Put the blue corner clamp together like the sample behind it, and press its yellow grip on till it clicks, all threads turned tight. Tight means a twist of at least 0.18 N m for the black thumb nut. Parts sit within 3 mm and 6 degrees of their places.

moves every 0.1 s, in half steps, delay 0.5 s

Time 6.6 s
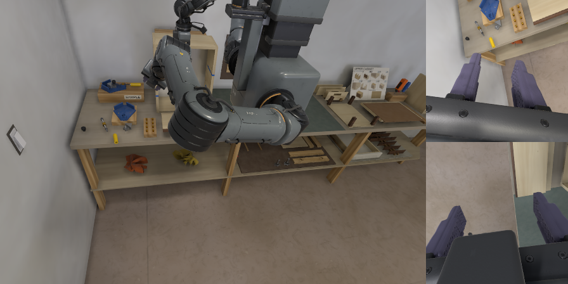C542 R478616518500600500479500598094e536539568 L454615454466570563584552487043e500567339

L452534364523440490500e547564462
L465534371519444492500e545550468
L476536378517448492500e544542472
L486534389513456493500e540536477
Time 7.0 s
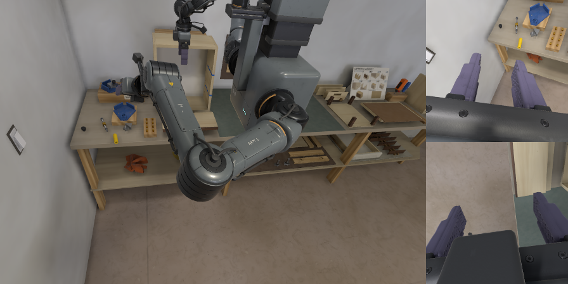C542 R478616518500600500479500598094e536539568 L434614431441557557580537547043e506589325

L494530404510462495500e536528479
L497524422508468497500e529520485
L499518440506476497500e521514490
L501512460504486498500e515510493
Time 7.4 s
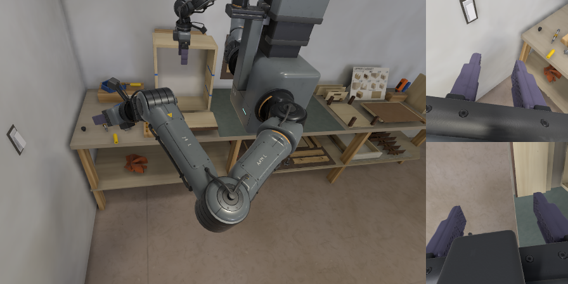C542 R478616518500600500479500598094e536540568 L423622398422553533547516587043e517602316

L500504480500494500500
L502502496
L500500502
hold
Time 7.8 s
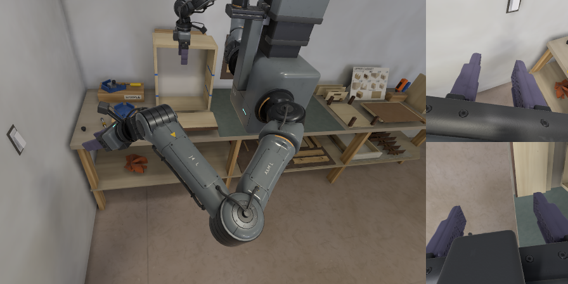C542 R478616518500600500479500598094e536540568 L422628379417554516524508597043e525609311

hold
L500500502502498500500
L498498504504498502500
L493492513508498503500
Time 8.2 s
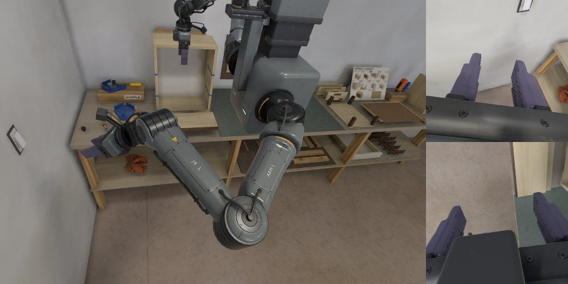C542 R478616518500600500479500598094e536540568 L422630374417554512518507598043e527610310

L490486521517494507500
L484480529525490508500e487526511
L483474536533488509500e485538515
L479466540543484512500e484544523
L477462538553478514500e486548523
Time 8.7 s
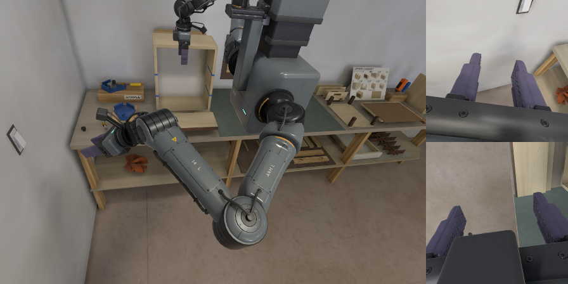C542 R478616518500600500479500598094e536540568 L422629374416553512517505598043e527611310

L479460534561476513500e488556527
L482456522569472512500e491564533
L483456508579468509500e495572539
L485464489587462509500e502578544
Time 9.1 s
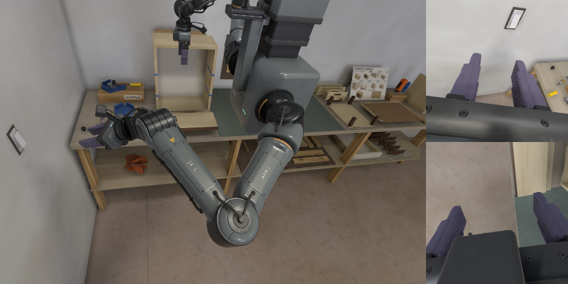C542 R478616518500600500479500598094e536540568 L419625380413546515511488599043e524616313

L489476467593458506500e508582549
L493492442600452501500e515586555
L501512420606448499500e525586560
L512540401608442497500e537584561
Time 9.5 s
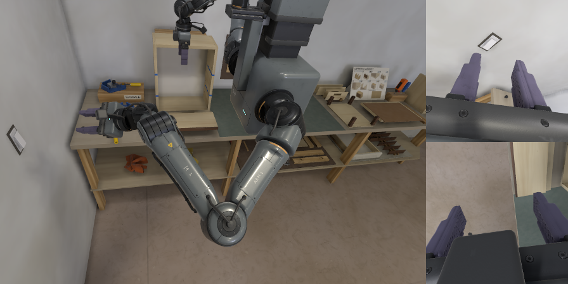C542 R478616518500600500479500598094e536540568 L414616387406530515496445583043e521628319

L526572383610436495500e546580566
L544600378612430490500e554576566
L564628376609424489500e560566565
L584650378605420487500e568558564
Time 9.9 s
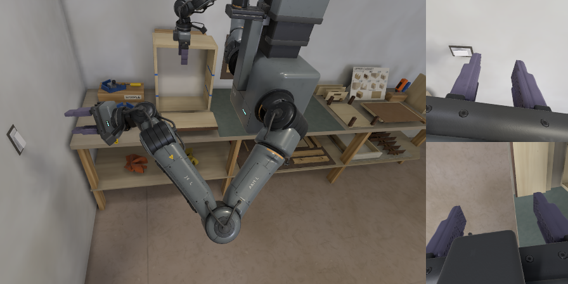C542 R478616518500600500479500598094e536540568 L411611378402520498480403511043e522646330

L606672377599414484500
L629688369588408478500
L654696378580406475500
L674690403572408476500e576522548
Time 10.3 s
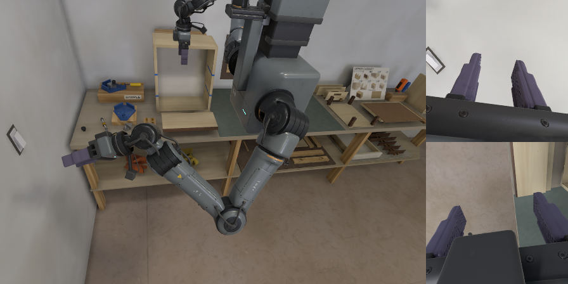C542 R478616518500600500479500598094e536540568 L419629352411538474493433426043e532665346

L685676432564412476500e574516542
L687658458554416477500e571510538
L681634479546422476500
L668610494538430479500
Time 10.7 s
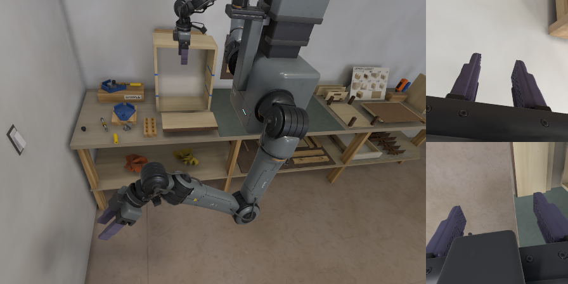C542 R478616518500600500479500598094e536540568 L440663328437569464540490409043e548677362

L649588505531440481500
L628568513525450484500
L601548511519460486500
L573532510513470489500
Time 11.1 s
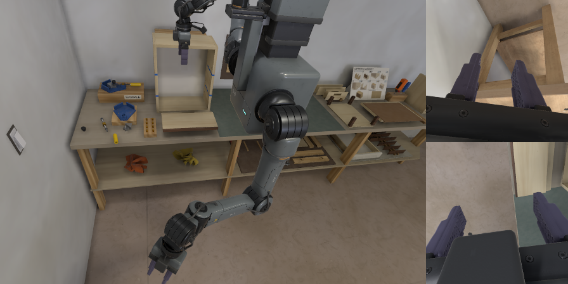C542 R478616518500600500479500598094e536540568 L486706312477595478592515465043e564681375

L545520506507482493500
L520508504504492498500
L504502502
hold
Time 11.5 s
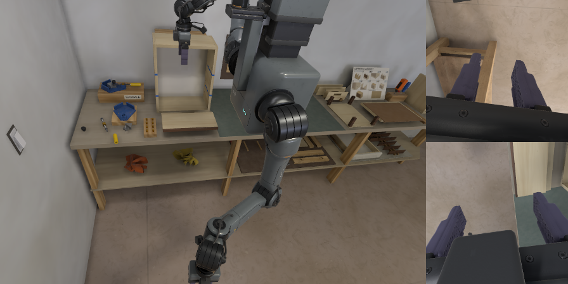C542 R478616518500600500479500598094e536540568 L517725314495600495599505511043e575681383

hold
hold
hold
B500500499
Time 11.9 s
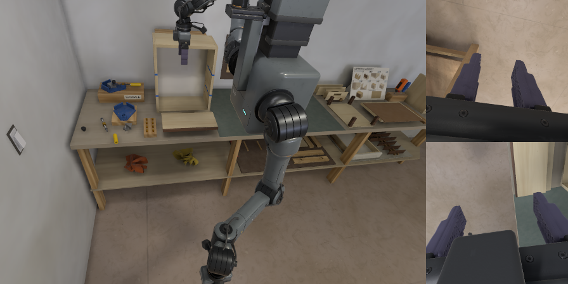C542 R478616518500600500479500598094e536540568 L526728315499600500597500523043e578681386

B501498493
B504494483
B507491471
B509487460
B510484451
B511482443
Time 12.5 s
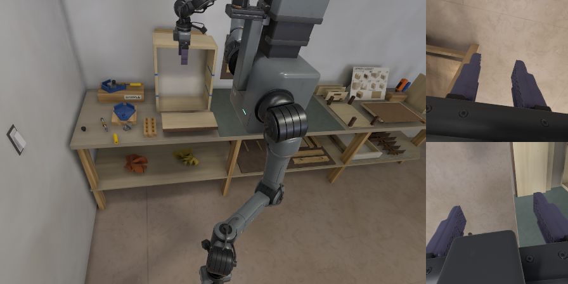C542 R478616519500600500479500598094e536540568 L525728315500600500597500522043e578681385

B513479436
B514477430
B515476426
L502500500 B515475423
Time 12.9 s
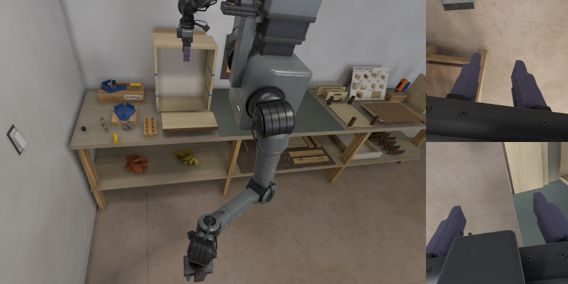C542 R481616528500600500487500599094e543540573 L511728321500600500599500514043e569681388

B515475423
B514476426
B514477429
B513479434
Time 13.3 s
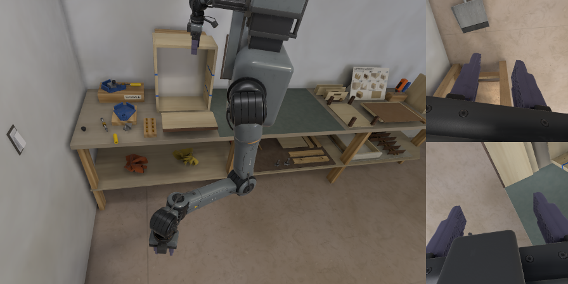C542 R491616551500600500506500600094e561540582 L481728342500600500600500495043e551681395

B512481440
B510483448
B509486457
B507490467
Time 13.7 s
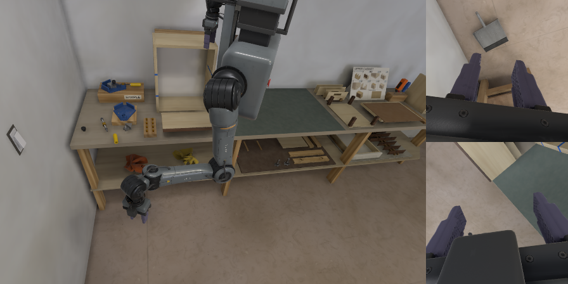C542 R512616577500600500532500595094e584540589 L447728378500600500595500469043e531681409

B505494479
B502497490
B502499494
B504499488
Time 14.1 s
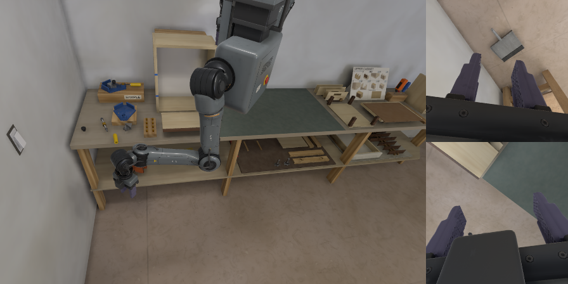C542 R529616591500600500549500587094e604540590 L430728407500600500588500453043e517681423

B509499477
B513498465
B517496454
B520495445
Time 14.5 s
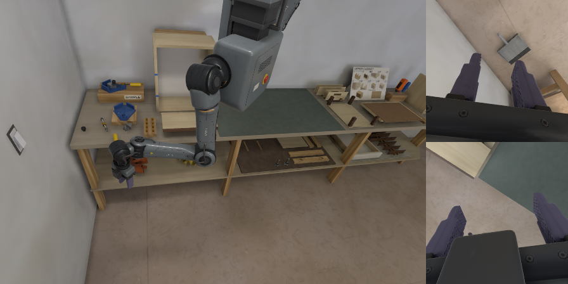C542 R535616595500600500553500584094e611540589 L426728416500600500585500448043e513681429

B523495438
B525494432
B527494428
B528493425
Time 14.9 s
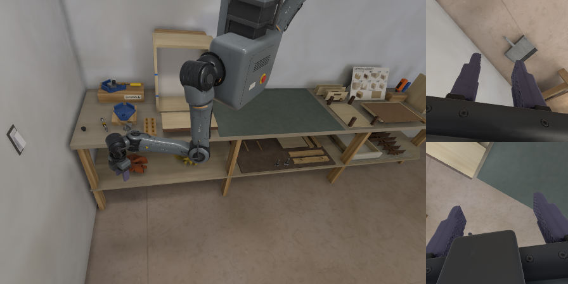C542 R541616598500600500560500580094e615540587 L417728429500600500581500441043e507681434

B528493423
B527493424
B527494427
B525494431
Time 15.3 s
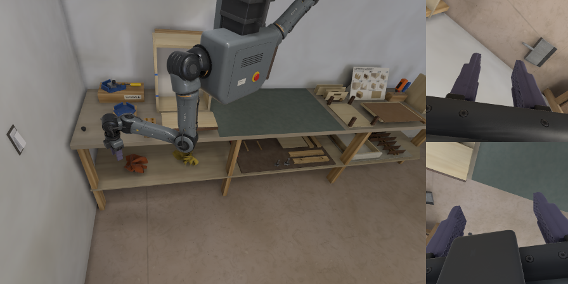C542 R556616605500600500575500566094e626540579 L402728464500600500567500426043e491681450

B523494436
B521495443
B518497452
B514497462
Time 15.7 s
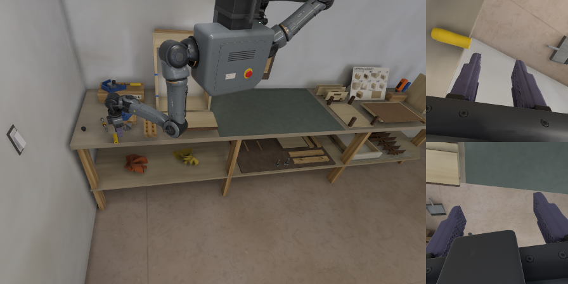C542 R573616608500600500587500549094e638540567 L393728502500600500551500414043e476681473

B510498472
B506499483
hold
hold
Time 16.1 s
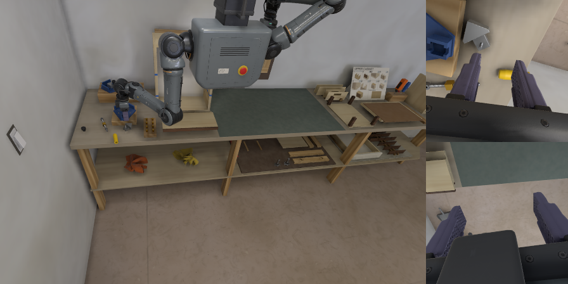C542 R592616608500600500596500529094e645540555 L393728544500600500530500405043e468681495

hold
hold
L498502498
L489516485500496500500
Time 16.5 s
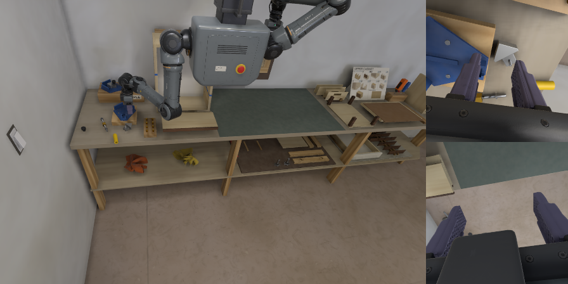C542 R598616607500600500598500522094e648540549 L395728558500600500523500403043e465681505

L479532470500486500500
L470550458500450500500
L466562457500416500500
L477562470500416500500
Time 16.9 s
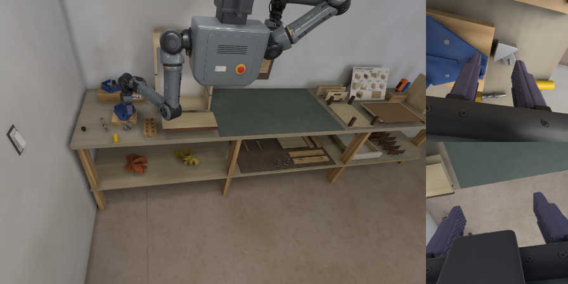C542 R598616607500600500598500522094e648540549 L394728557500600500523500403043e466681505

L490554483498434500500
L497532492498462500500
L498510498
L498500500500498502500
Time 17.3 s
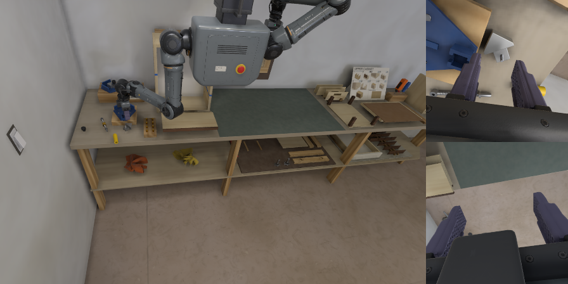C542 R598616607500600500598500522094e648540549 L390735551500600501541500409043e467681510

hold
hold
hold
L500500500
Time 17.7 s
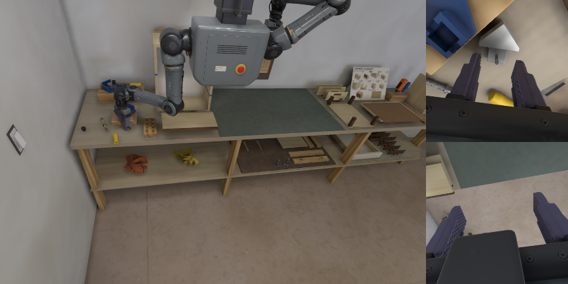C542 R598616607500600500598500522094e648540549 L387746547501600500579500439043e467682518

L500510500
L500526498
L500536498500498500500
L500540500
L500536500
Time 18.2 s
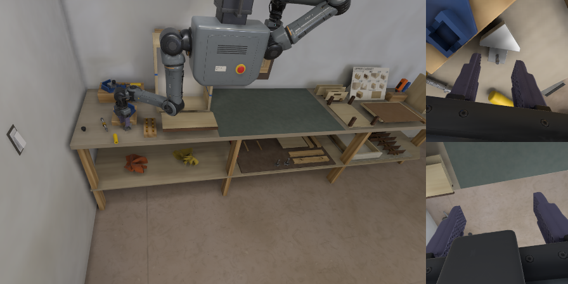C542 R598616607500600500598500522094e648540549 L387746547500600500580500439043e468682519

L500526500
L500516500
hold
hold
